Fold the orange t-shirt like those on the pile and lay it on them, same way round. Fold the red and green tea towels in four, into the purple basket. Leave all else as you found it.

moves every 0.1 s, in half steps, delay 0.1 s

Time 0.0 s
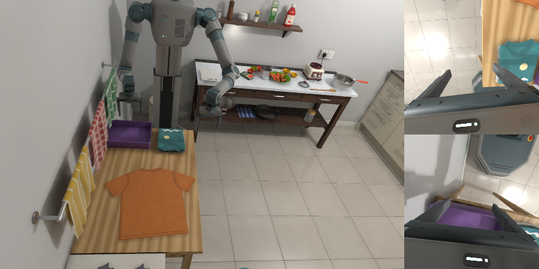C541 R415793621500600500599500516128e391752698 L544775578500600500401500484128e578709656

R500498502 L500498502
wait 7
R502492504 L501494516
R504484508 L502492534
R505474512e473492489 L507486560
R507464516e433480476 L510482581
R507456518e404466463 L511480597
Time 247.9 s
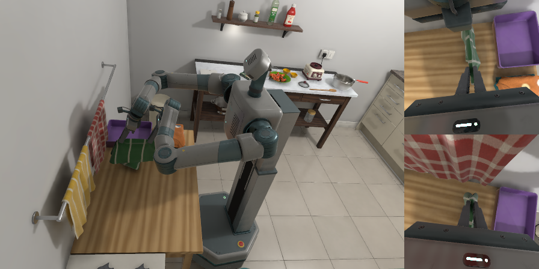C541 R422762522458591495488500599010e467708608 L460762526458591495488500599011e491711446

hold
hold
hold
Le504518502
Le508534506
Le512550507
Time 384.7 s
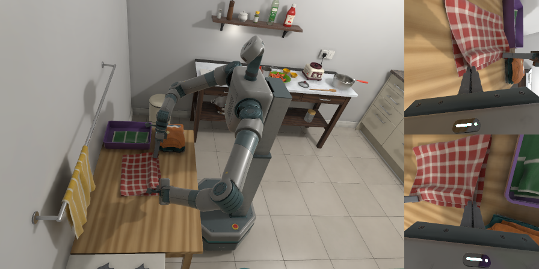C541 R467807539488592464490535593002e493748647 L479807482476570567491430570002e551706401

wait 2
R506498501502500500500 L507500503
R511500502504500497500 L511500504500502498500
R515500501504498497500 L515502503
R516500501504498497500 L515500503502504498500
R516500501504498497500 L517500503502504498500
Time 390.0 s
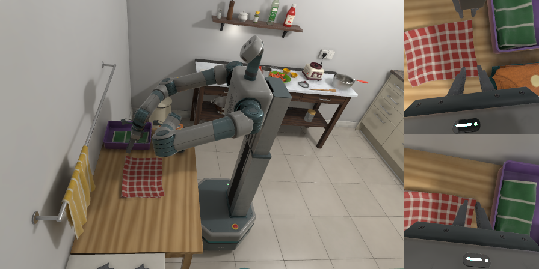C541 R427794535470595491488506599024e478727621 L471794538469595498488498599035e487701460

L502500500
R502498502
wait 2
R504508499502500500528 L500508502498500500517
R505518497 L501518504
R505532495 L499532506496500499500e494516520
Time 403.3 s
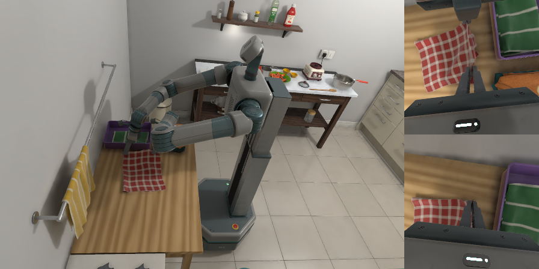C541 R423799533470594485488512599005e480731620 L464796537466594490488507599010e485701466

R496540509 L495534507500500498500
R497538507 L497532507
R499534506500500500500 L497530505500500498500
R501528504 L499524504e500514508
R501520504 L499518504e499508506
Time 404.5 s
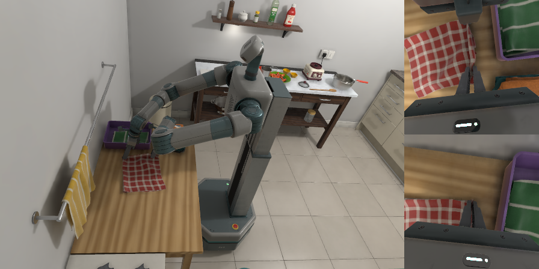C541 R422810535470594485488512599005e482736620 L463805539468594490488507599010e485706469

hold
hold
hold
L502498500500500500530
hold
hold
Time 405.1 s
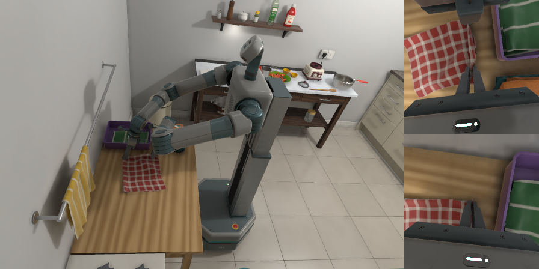C541 R422810535470594485488512599005e482736620 L463805538468594489488507599010e485706468

hold
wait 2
L502496502
L504486501
L506474501
L508460500
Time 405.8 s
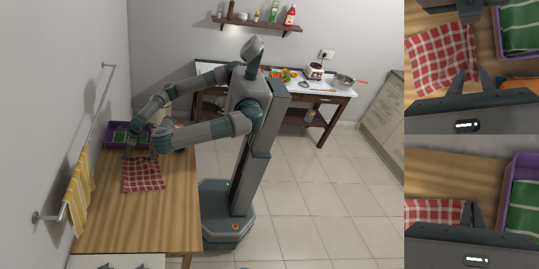C541 R422810535470594485488512599005e482736620 L463804538468594490488507599040e485706468

L509450502500502500500
L506450501502508500500
L503456495504518497500e504460472
L499464484505526497500
L494466473505534497500
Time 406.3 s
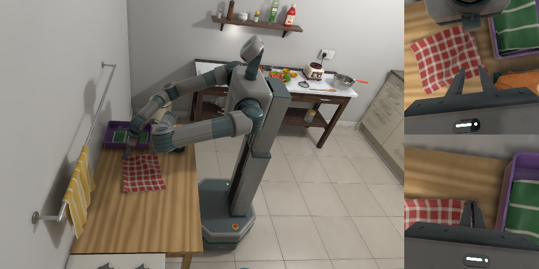C541 R422810535470594485488512599005e482736620 L464794538469595494497505600040e486698463

L491470459505536495500
L489472447505538495500
L485476438505536495500
L484480432507536496500e547462414
L481482428507536496500e551466414
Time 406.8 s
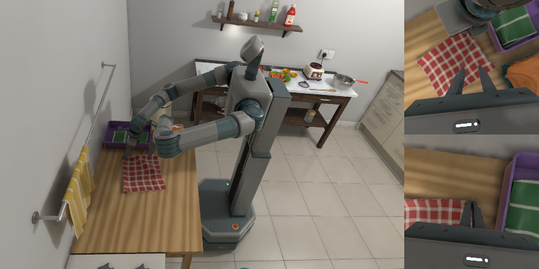C541 R422810535470594485488512599005e482736620 L462789528471596505521502598040e492692450

R502498502e501502494 L480484426505538497500e553468421
Re499498494 L478486427505538495500
L479490429505538495500
L478492435504536497500
L479496441502536500500
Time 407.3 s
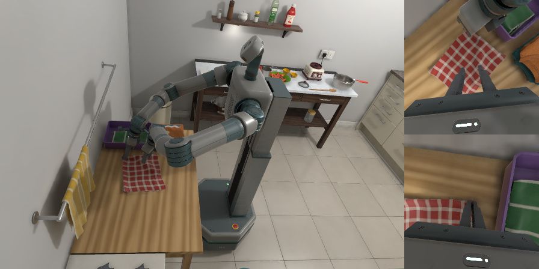C541 R422810535470594485488512599005e482735620 L457787512478596516547496588040e503685433

L478498445500538500500
L477500448498538500500
L474502446496538503500
L474504446496538503500
L474504446496538503500e510504490
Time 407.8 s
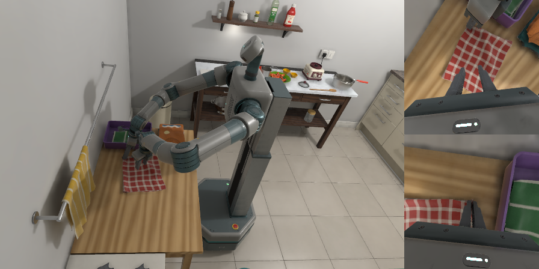C541 R422810535470594485488512599005e482735620 L451787500483596522570496572040e509683426

L473506448496538503500e505506495
L471508449495538503500e500508500
L471512449495538505500e502516498
L469512449495538505500
L469514449496538503500
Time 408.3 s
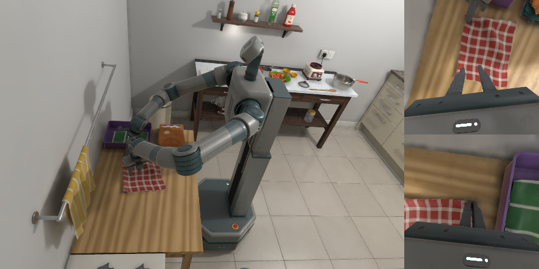C541 R422810535470594485488512599005e482736620 L445789488487596523587500549040e511684423

L468516454496536503500
L469518458496534503500
L472516463496530503500
L477516468496526503500
L482512475496520503500
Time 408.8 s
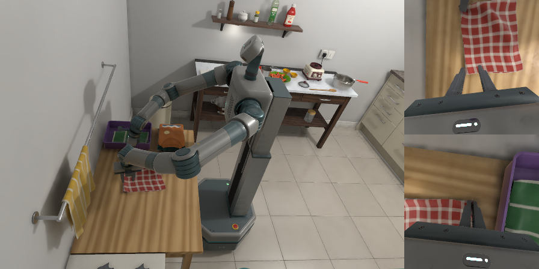C541 R422810535470594485488512599005e482735620 L438793478492597524597502526040e511690424

L488508482496514503500
L492502491498508502500
hold
hold
L502498502
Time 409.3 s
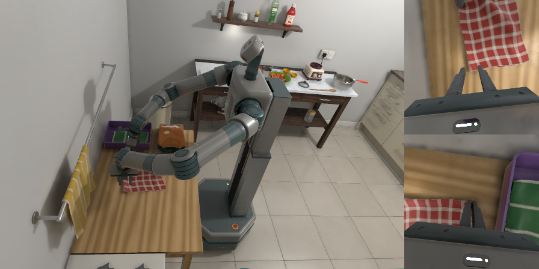C541 R422810535470594485488512599005e482735620 L436795475493597524598503518040e510692425

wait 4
L503498504
hold
hold
L501506504500500498500
L499516504499500496500
L497528505501498494500
L495536507500498492500e476528530
L497540507500498492500e474526532
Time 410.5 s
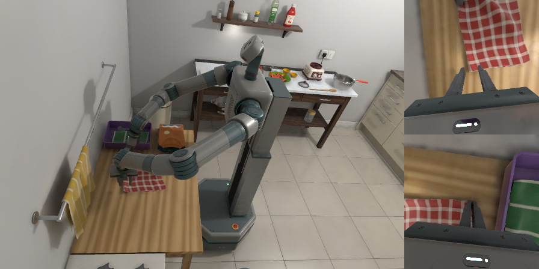C541 R422810535470594485488512599005e482735620 L436798476495597524598501518040e508694427

L498542509501498494500
L500542510
L501540512
L502536512
L502528510
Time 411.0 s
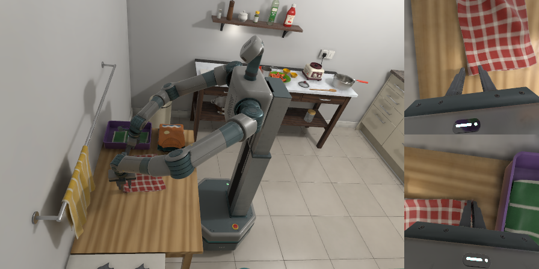C541 R422810535470594485488512599005e482735620 L435807477499597524598497519040e505700432

L502518508
hold
hold
L502496502
hold
hold
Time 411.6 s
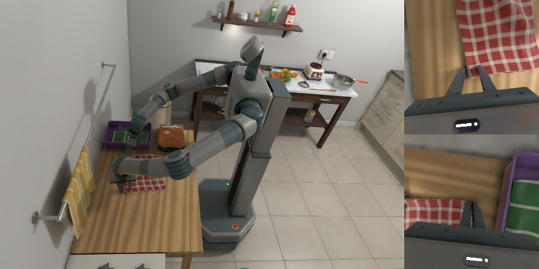C541 R422810535470594485488512599005e482735620 L435811478498597524598497519040e504703433

hold
L502498502500500500460
hold
hold
hold
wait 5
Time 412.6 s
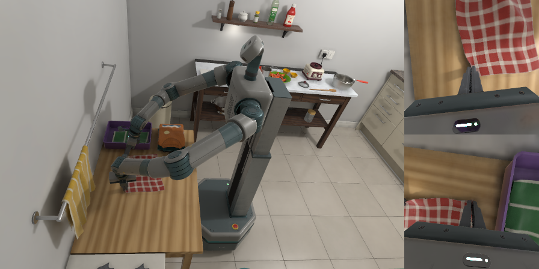C541 R422810535470594485488512599005e482735620 L435811478498597524598497519002e504703433

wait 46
R506490501 L504488501
R510480500 L508476500
R516464499 L512460499
R522450499 L518448500e509468484
R530438498 L526436499e512458479
R538432498 L531426500
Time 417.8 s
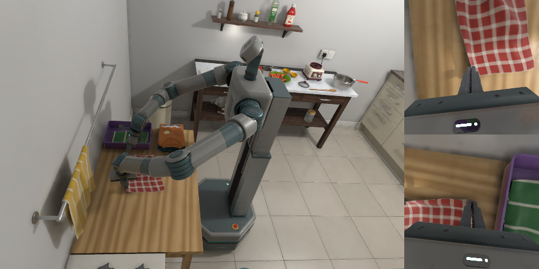C541 R424805534470594485488512599005e481734621 L436806478498597524598497520002e506699430

R542428497 L536422498
R546428496 L538424498498500502500
R549430498 L542426497499500504500
R551432498500500500500 L547428498499502504500
R554434497500500502500 L551428498499500504500e542456465
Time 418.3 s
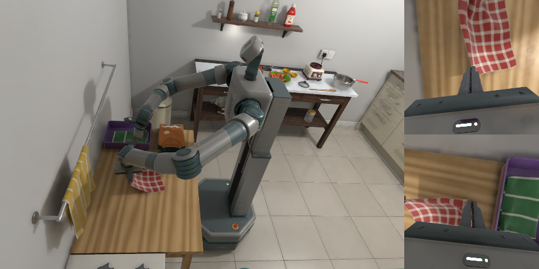C541 R432791533470594485488512599005e479729625 L443791477497597524598499520002e512688422

R556436496 L553430497499500506500
R559436498 L554432497499500506500
R559436498500502502500 L556432496499500506500
R561438497 L559434498499500504500
R563440497 L559436498499500504500
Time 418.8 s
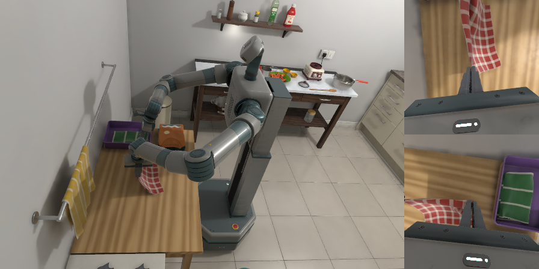C541 R444777532468594485488512599005e477724626 L454776476492597523598504520002e524680414

R563440497500500500500 L559436498499502504500e551474471
R562442495 L560438495499502504500e553472472
R562444495 L562440495e552478475
R564446495500500500500 L564442495
R564444495e487454484 L564442495
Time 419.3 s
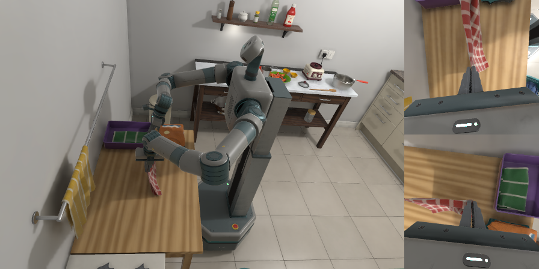C541 R457765531468593485489512599005e476720624 L466763475488597522598507519002e536674406

R565446497e485442485 L564444495
R563452497e483434487 L560448495
R557460498e486436482 L554456497
R544468497e487440488 L545466499
R533476499e492452489 L535474499
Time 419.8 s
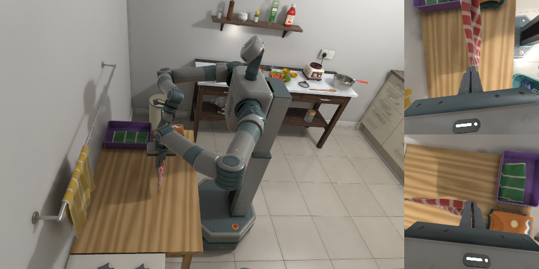C541 R471753530467593485489512599005e472706620 L480751473488597522598507519002e550672401

R520486500e495470495
Re498488498
hold
hold
hold
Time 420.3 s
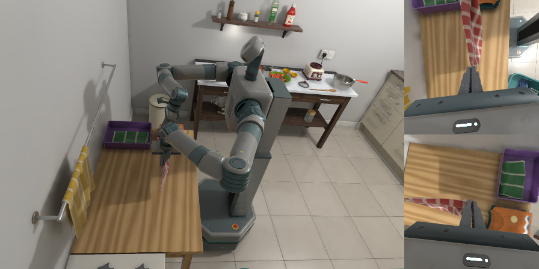C541 R474751529467593485489512599005e472702620 L483749473489597522598507519002e552672400

hold
hold
hold
hold
hold
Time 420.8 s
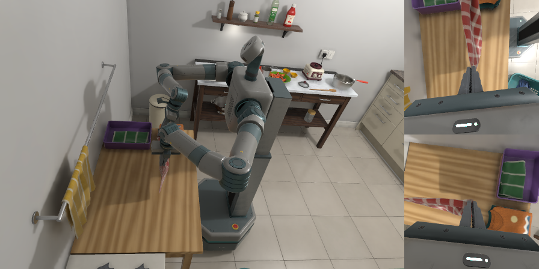C541 R474751529468593485489512599005e472702620 L483749473489597522598507519002e552672400

hold
hold
hold
hold
hold
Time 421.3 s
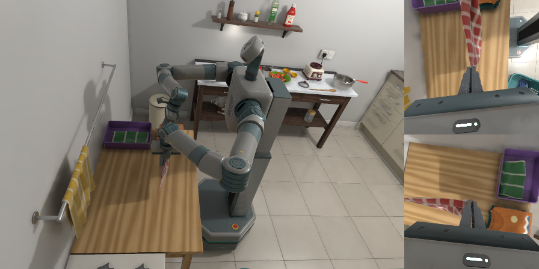C541 R474751529468593485489512599005e472702620 L483749473489597522598507519002e552672400

hold
hold
hold
hold
R500506502 L500506502
R500516502 L498516500
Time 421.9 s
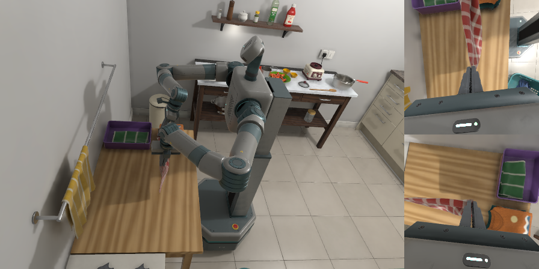C541 R474751529468593485489512599005e472702620 L483749473489597522598507519002e552672400

R496530503 L496530499
R492542502 L489542498498498500500
R488552501 L484554499
R484560499 L477562499498498502500
R475562499 L471564498
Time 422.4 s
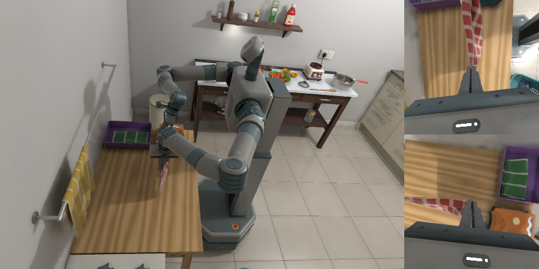C541 R473758529468593485489512599005e472706620 L481756472489597522598507519002e549675401

R467560499500498498500 L464560495498502502500e460514515
R461556498 L456558495498504502500e451508520
R454552497 L450554494496504503500
R448552497500500498500 L444554495496504503500
R444550495 L442552496496504503500
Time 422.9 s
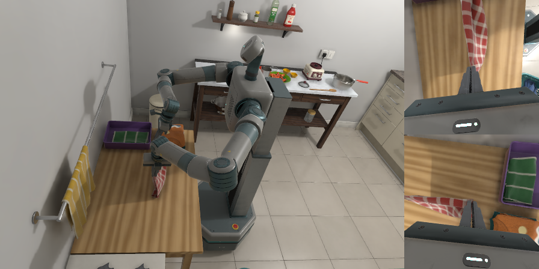C541 R465771528469594485488512599005e474713622 L473770471489597521598507518002e541677404

R443550493500500498500 L441552494496504503500
R445548493 L441550494
R446548495 L443550493496502503500
R448550497 L446552495
R448550497 L446552495
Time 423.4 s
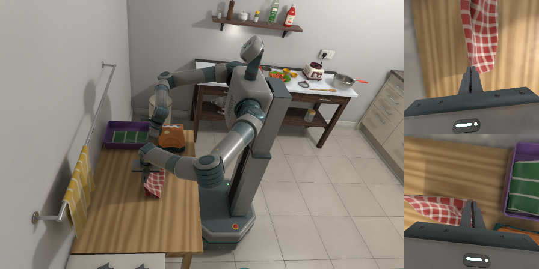C541 R453783527471594485488512599005e475718622 L460781470489597520598508515002e530681409

R448550497498500500500 L446552495e446528536
R448548497 L446552495e448528535
R448550497e507514492 L446552495e451530537
R448550497e507522476 L446552495
R448548495e510528471 L448554495
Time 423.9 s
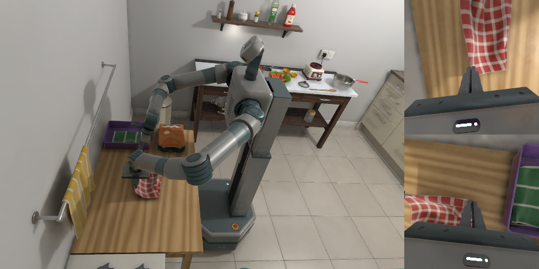C541 R441794525471594485488513599005e476722619 L448793468489598519599509515002e520687416

R448548495e511528467 L448554495
R450550496 L450552494
R454546497 L454548495
R463540498 L463542498
R471528498 L471532498
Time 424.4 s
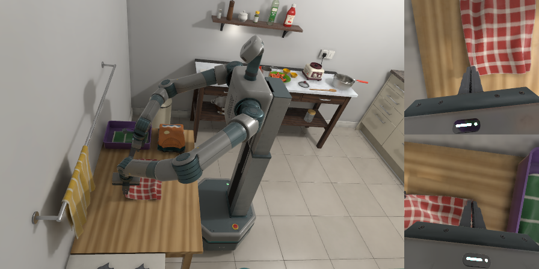C541 R430805524471595485489512599005e478727614 L437805467489597519599509515002e512695424

R479520498 L480522500
R488510501 L488512501
hold
hold
L502498502
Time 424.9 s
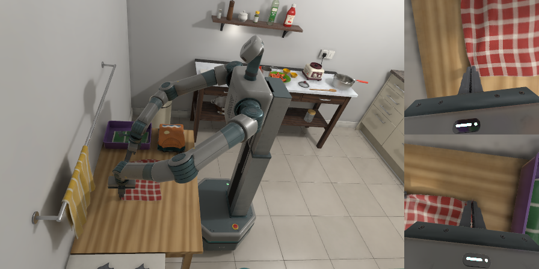C541 R425810524471594485488513599005e479729610 L432810466488597519598509515002e509700427

hold
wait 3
L502498502500500500516
hold
hold
hold
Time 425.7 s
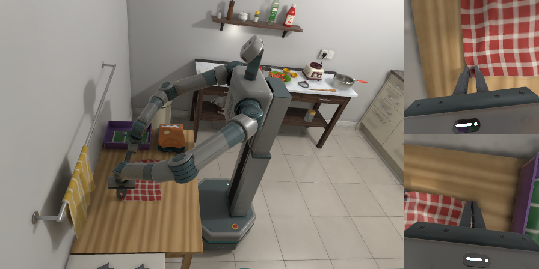C541 R425810524471594484488513599005e480729610 L432810466488597519598509515018e509700427

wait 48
L502494502
L502486502
L504476499
L504470499
L504468497
L504468499
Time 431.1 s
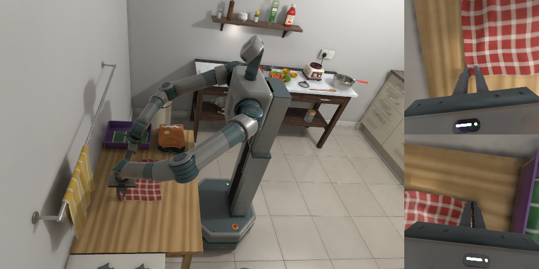C541 R425810524471594484488513599005e479729610 L432806466488597519598509515018e510698426

L504470499
L504478499
hold
hold
hold
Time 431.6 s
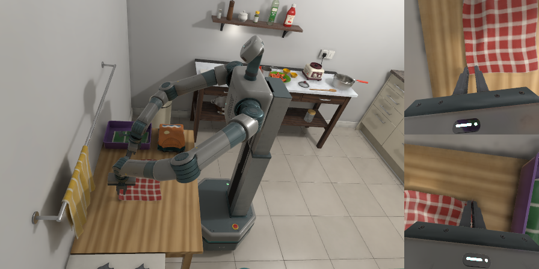C541 R425810524471594484488513599005e479729610 L433803465488597519598509515018e511696425

L503496504500500500540
L508490511500494500500e496492503
L514482518500488500500e498482500
L524470528502480502500
L533462538502472502500
L541458549502462502500
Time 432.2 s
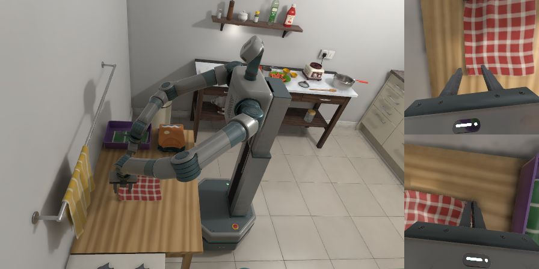C541 R425810524471594484488513599005e479729610 L434801467487597519597509521058e511693424

L546460556504456501500
L548468562504454501500
L547478560504452501500e500478500
L547486560504452501500e495486505
L547490558504452501500e491492508
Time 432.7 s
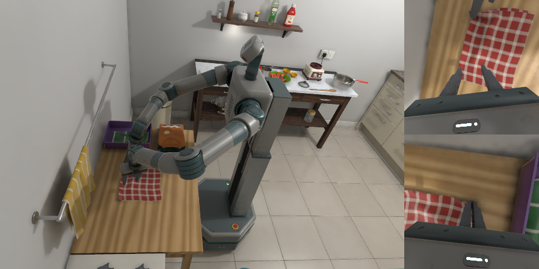C541 R425810524471594484488513599005e480729610 L443794478480597516586510550058e514686421

L546492556505452503500e491502508
L544490556505452503500
L545492558507452503500
L545494558506452501500
L543496558506450501500
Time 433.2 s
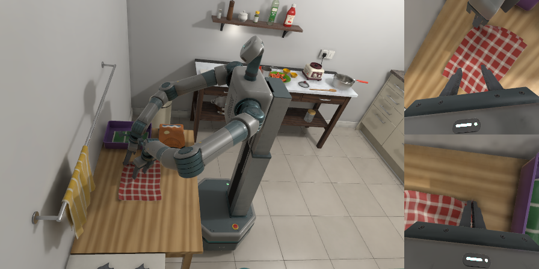C541 R425810524471594484488513599005e479729610 L452792490473596511563509577058e513686422

L539496561504450501500
L536496566504452501500
L533496571504452501500e455524548
L530500575505454503500
L527506582505456503500
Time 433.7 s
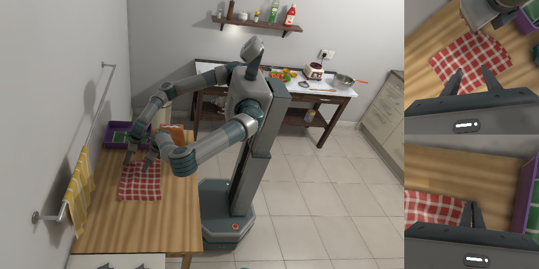C541 R425810524471594485488513599005e479729610 L460791503470595504532507594058e507691428

L526520593505458503500
L521532602504460501500e437558601
L517544603502464502500e441562606
L512546596502468502500e450560604
L511538580502474502500
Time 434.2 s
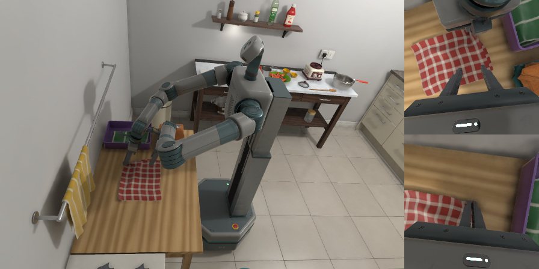C541 R425810524471594485488513599005e479729610 L465798524468595496499504600058e492704451

L506528560502482502500
L505516536
hold
L503500505500498500500
hold
